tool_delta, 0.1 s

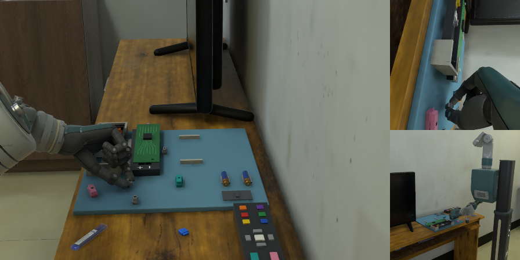R -130 485 917, 70 65 -30, 49 -12 86, 0, tips 15 37 125, 16 58 125, 7 44 70, -10 41 62, -21 40 56. Base. Camera 516, 0 39 92, 100 1 0

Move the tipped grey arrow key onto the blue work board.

R502500502500500500500t500503499i501496499m500500500r500500500l500500500 B500500500
